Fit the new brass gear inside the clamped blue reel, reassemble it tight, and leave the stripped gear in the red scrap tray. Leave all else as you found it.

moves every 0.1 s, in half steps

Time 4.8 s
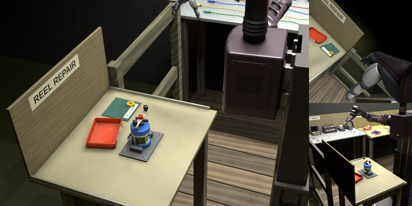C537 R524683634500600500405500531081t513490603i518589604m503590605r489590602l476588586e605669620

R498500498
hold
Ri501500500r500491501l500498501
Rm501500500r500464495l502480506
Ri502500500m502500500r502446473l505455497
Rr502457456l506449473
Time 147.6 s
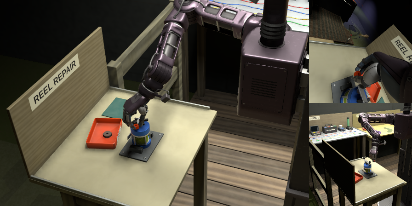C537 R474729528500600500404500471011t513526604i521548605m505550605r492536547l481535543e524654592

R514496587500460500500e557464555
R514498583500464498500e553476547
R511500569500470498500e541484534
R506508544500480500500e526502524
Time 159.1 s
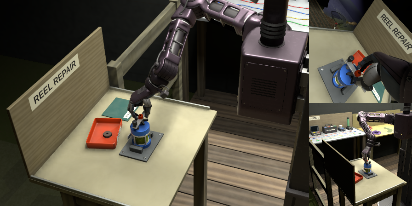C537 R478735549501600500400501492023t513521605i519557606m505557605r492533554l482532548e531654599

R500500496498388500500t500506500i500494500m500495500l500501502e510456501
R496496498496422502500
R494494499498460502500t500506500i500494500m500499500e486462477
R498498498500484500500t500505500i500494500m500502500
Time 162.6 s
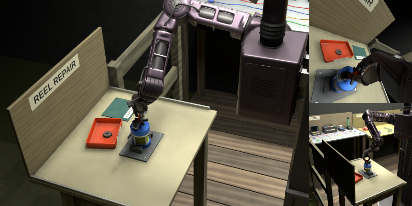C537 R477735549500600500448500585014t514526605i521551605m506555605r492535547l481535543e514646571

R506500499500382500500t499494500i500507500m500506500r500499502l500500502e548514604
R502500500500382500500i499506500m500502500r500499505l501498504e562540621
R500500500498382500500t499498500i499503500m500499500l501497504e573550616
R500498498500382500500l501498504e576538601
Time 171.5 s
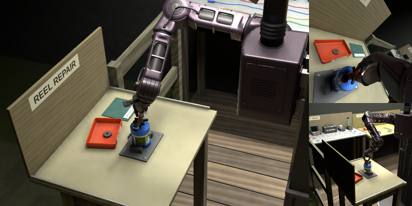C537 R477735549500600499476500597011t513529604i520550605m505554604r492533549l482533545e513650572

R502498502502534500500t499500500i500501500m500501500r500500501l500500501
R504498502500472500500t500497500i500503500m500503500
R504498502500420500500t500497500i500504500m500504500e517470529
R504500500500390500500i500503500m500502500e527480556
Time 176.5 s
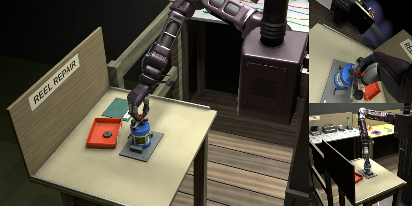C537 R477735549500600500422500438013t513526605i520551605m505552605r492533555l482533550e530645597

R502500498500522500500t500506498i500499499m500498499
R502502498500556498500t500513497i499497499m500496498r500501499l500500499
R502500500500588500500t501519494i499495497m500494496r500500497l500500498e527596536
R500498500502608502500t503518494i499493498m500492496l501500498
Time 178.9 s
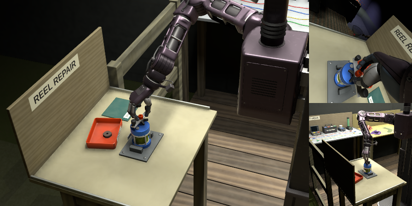C537 R478736549501600501411502455021t513522604i520556605m505556605r492534555l482533549e532651600

R494494499498456502500i500496500m500498500
R498496498500484500500t500504500i500495500m500502500e493484489
R500498500500494500500t500499500
R502500498498504500500i500495500
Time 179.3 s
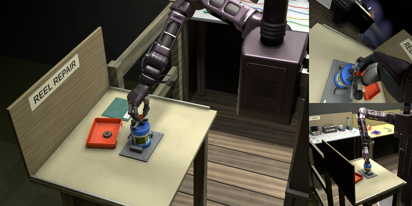C537 R477735549500600500422500438015t513526605i520551605m505555605r492534555l482533550e531646597

R502500496500516500500t500502500i499499500m500499500
R502502496502548498500t500508498i499498499m500496499r500500499e530574541
R502500498502582500500t500509498i499498499m500495499r500500497l501500498
R498498500500606502500t501509497i499497498m500496498
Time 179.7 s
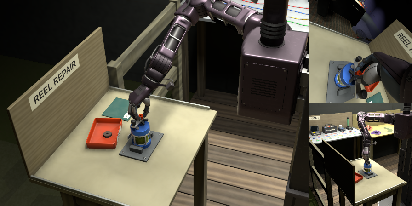C537 R478736549502600500411502455012t513527604i520550605m505554605r492534555l482533550e535658603

R498498500500614502500t501508497i499495498m500495498e476552480
R498498500502618502500t501509497i499494498m499494498r500500498l501500498e447516453
R498498500502618500500t500511497i499493498m499494498r500500498e429486428
R500498500502618500500t500513496r500500498l500500498
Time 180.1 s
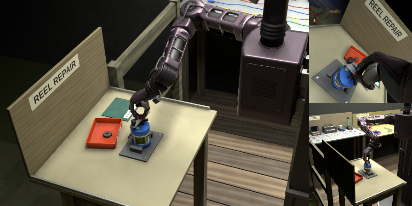C537 R477736549501600499405501531010t513529604i520549605m505553605r492534552l483533547e527664596

R502498500502618500500t500514495i499493497m500494497r500500498l500500498e418420381
R502498502502618500500r500500498e430414370
R502496502502616500500i498492497m500492497r500501498l500501498e448436378
R504496500502588500500t501514495i498493498r500501498e470470418
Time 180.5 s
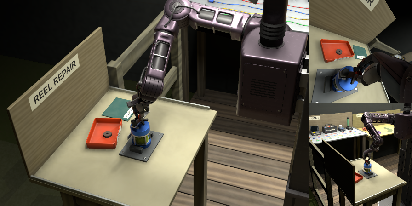C537 R477736549500600499457501590009t513529604i520548604m505553604r492533549l482533545e513650572

R504496500502542500500
hold
hold
hold
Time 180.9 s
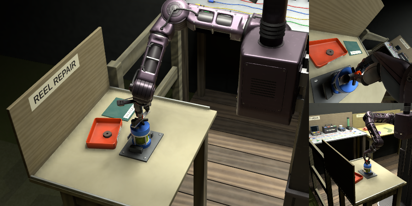C537 R477735549500600500485500599009t514529604i520549605m505552605r492534548l482534544e512649567

R502498498500500500500
hold
hold
R504498500
R502498498500500500500t499515495r500501499l500501499
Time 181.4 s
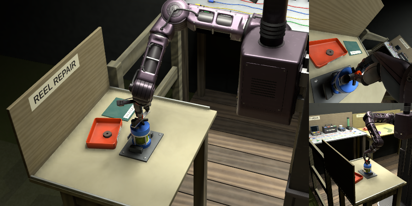C537 R477735549500600500485500599009t514529604i520548605m505552605r492534548l482534544e512649567

hold
hold
hold
R504498500500496500500t500512496i499494498m500494497r499501500
R506498499498488500500t500505498i500498499m500497499r500501500
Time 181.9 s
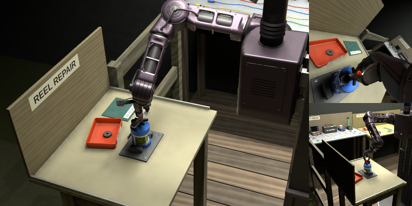C537 R477735549500600500485500599009t513529604i520548605m505553605r492535547l482535543e512650567

R506498499498450500500t500499500i500501500m500501500r500499500
R506498499500410500500t500497500i500503500m500503500r500499500e519466534
R506498499500386500500t499496500i500504500m500505500e532480565
R506498499500380498500t499495500i500507500m500505500r500500503l500499503e548516602
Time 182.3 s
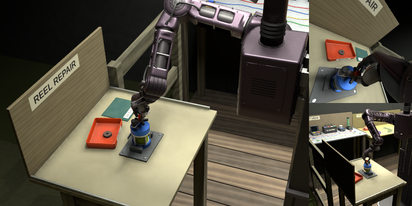C537 R477735549500600500439500579016t513525604i520552605m505555605r492535547l482535543e515645574

R502500500500380500500i499507500m500502500r500499503e561538619
R500500500498380502500i500504500r500499506l500499505e576550619
R502500498498380502500i500501500m500499500e580544605
R502496498500386502500t500506500i500496500m500495500r500500505l501499504e567526576
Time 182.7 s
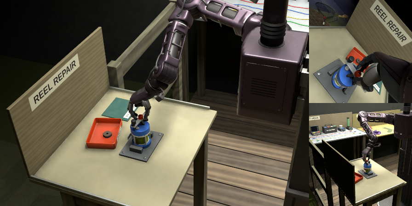C537 R477736549501600500400501509023t513522604i520558605m505558605r492534553l482534547e528654596

R500496498500418502500t500505500
R500496498498456502500t500505500i500495500m500495500e522504520
R500500496498482502500t500504500i500495500m500495500
Rt500499500i500495500m500495500e509512509
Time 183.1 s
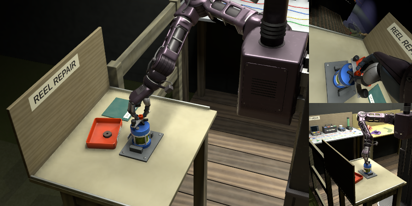C537 R477735549500600500404500471014t513526605i520552605m505552605r492534556l482533550e534655602

R500500498500504500500i500495500m500501500
R502500498500520498500i500495500
R502500498502558498500t500506499i500499500m500497499
R502500498502594500500t501511497i499496498m500493498r500500498l500500498e472544479
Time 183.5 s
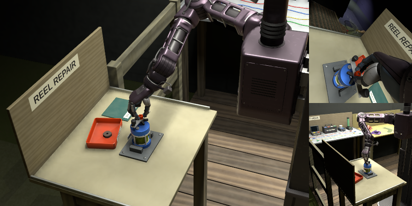C537 R477735549501600500401501487013t513525605i520549606m505552605r492534556l482533550e533658602

R502500498500614500500t501512497e449528453
R502500498500618500500t501512496i498494497m499493497r500500497
R500498498502620500500t501512496i498493497m499492496l501500498
R502498498502620500500t501514495m499491496r500500498e420422377
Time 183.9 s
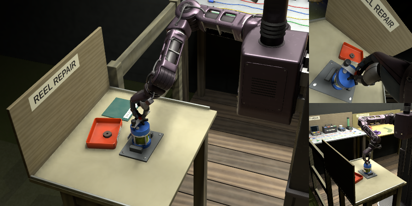C537 R477736549501600498421502562010t513528604i520550605m505551605r492534553l482533548e523662590

R502498500504622500500t501515495i498492497m500490496r500500498l501500498e429410364
R502496498504614500500r500500498l500500498e453444384
R502496498502574500500r500500498e475476430
Rr500500498l500500498
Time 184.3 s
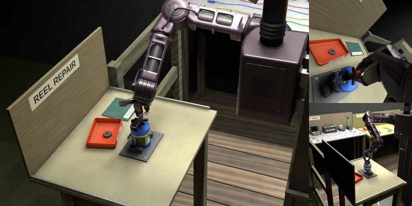C537 R477735549500600500482500598009t513528604i520549605m505551606r492534550l482533545e512649568

R504498500500506500500
hold
Rr500501498l500501499
R504498498500498500500t500508498i499496499m500495498r500500499
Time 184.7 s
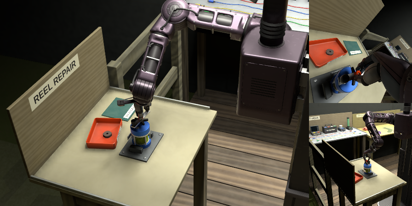C537 R477735549500600500485500599010t513528604i520549605m505551605r492534548l482533544e512649567

Rt500499500i500500501m500499500r500500501l500500501
R504498498500472500500t500498500i500502500m500502500l500499501
R502498498500430500500t500496500i500504500m500504500r500500501
R502500500498396500500t500495500i500505499m500506499r500500502l500500501
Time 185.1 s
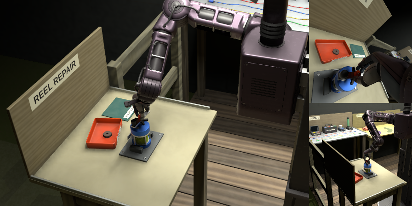C537 R477735549500600500465500594015t513525604i520552606m505553606r492534549l482533544e513647569

R504500498498382500500i500505499r500500503l500500503e540498587
R504500498500380500500i500503500r500500503e555524611
R502498498500382500500m500501500r499500503l501499502e568546620
R500498500500404502500t500506500i500497500m500495500r499500503l500500503e566544600
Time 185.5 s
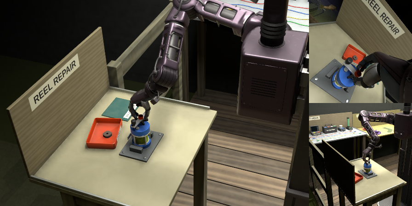C537 R477735549501600500405501530023t513522605i520557605m505558605r492533553l482532548e522650588

R500498500498440502500i500495500m500495500e546530562
R500500498498472502500m500495500e525522530
R500498496500490500500t500505500i500496500m500495500r500500501
R500500498500500500500t499500500i500495500m500495500e505510506
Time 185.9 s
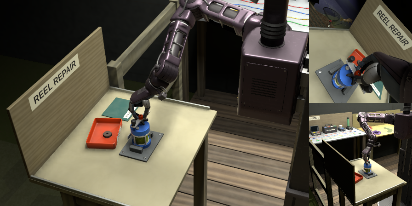C537 R477735549500600500401500511013t513526605i520552605m505553605r491534555l482533550e528655597

R500498498500510500500i500495500m500500499e500512502
R500500498500538500500t500503499i500499500m500498499e487516489
R502500498500578500500t501511497i499498499m500496498r500500499e462512457
R502502496500606500500t502516495i499496498m500493498r500500497l501500498e438488419
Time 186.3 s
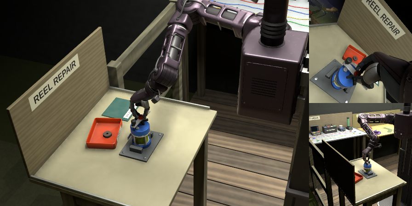C537 R477735549500600499407501536012t512527605i520551606m505551605r491533555l482533550e525657594

R502500496502618500500i498494498e432460396
R500498498502620498500t503514495i498492497m499492497e436448379
R500498498502620500500t504516495m499491496r500500498l501500498e451456384
R500498498502596500500t505516495i499491497r500500498
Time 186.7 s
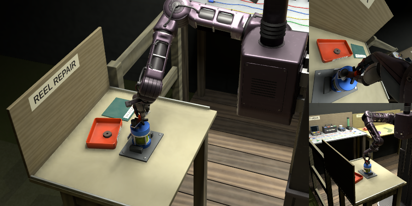C537 R477735549500600500471500596009t509529604i520550605m505551605r491533552l482533547e514649572

R502496498502552500500t507516495r500500498l500500498
Ri498492497r500500498l500500498
R502498500
Rt509516495i497492497r500501498l500501498
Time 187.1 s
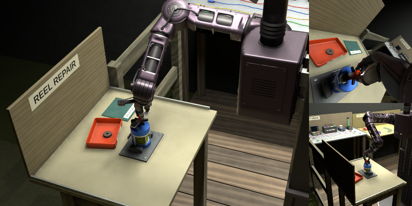C537 R477735549500600500484500599009t509529604i520550605m505551605r492533550l482533545e512650568

hold
hold
Rt509516494r500501499l500501499e500494496
R502496500
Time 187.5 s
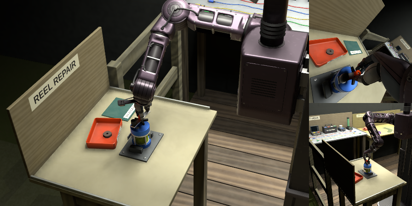C537 R477735549500600500484500599009t510529604i520550605m505551605r492535548l482534543e512649568

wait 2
Rt507513496i498493498m500494498r500501499
Rt502504499i499498499m500498499r500500499
Rt500499500i500501500m500501500r500499500
R502496500t500497500i500503500m500503500r500499501
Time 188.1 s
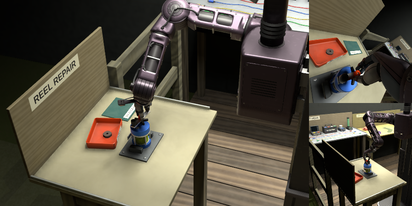C537 R477735549500600500484500599011t510527605i520552605m505551605r492535547l482535543e512649568

Rt500496500i500505500m500506500
Rt502494500i500506500m500506500r500500503l500500502
Rt502496500i500504500r500499503l500499503
Rt502498500i500501500m500501500r500499503l501498505
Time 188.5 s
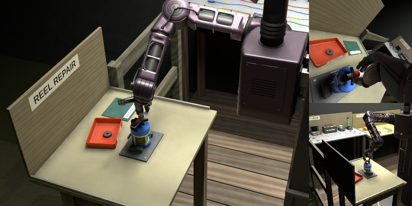C537 R477735549500600500484500599023t511522605i520557606m505557605r492534550l482534545e512649568

Rr500500504
R502498498l500500502
R500494496r500501503l500500502
R500484498r500500502e501482494
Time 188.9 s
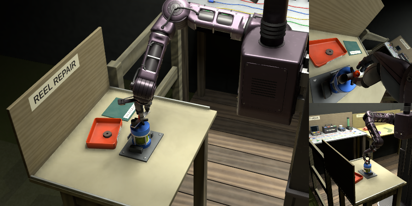C537 R477734549500600500484500599023t512521605i520557605m505557605r492534554l482533549e512648568

R502472498t501495500i500506500m500506500e506468495
R508450495500492500500t501492500i500509500m500509500e512448497
R513432493500484500500e522422494
R533428489500476500500e528418499
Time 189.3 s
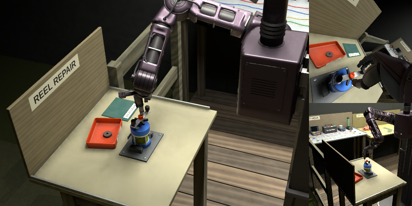C537 R478726549500600500479500598037t513515605i520565606m505565605r492534555l482533550e514638567

R553438485500470500500e533426509
R568452479500466500500
R572466477500468500500
R560478480500474500500
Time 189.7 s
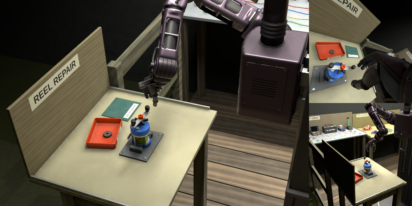C537 R490715546500600500458500591040t513513605i520566605m505566605r492534555l482533550e521626569

R539486486500484500500
R517492492500492498500
hold
hold
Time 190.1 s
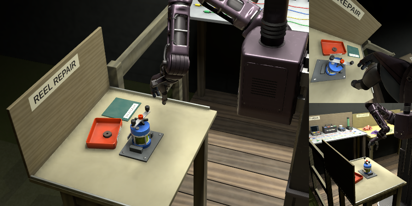C537 R495713544500600500451500587040t513513605i520566606m505566605r492534555l482533550e522623569

hold
R502500498
hold
hold
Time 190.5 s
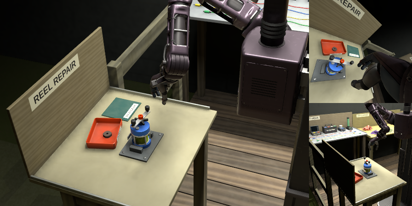C537 R496714544500600500452501588040t513513605i520566606m505566605r492534555l482533550e522623569

hold
hold
hold
hold
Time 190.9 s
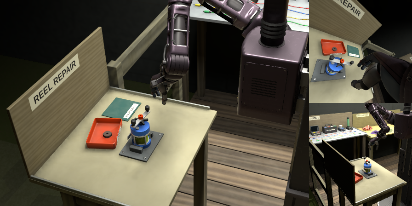C537 R496714544500600500452501588040t513513605i520566606m505566605r492534555l482533550e522623569

done
